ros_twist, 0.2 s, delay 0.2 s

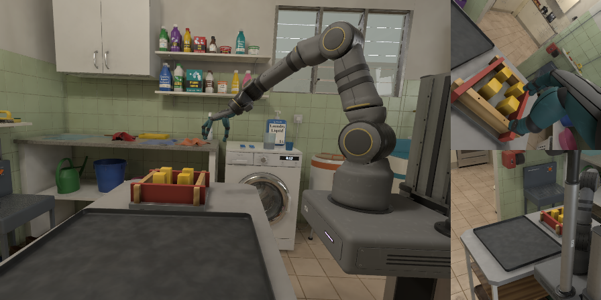R 445 -278 236, 11 -3 -99, 99 -2 11, 57, tips 9 9 104, 18 79 107, 3 79 105. Base. Camera 403 606 325, 1 -99 -15, -100 -1 4

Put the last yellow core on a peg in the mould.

finished: true
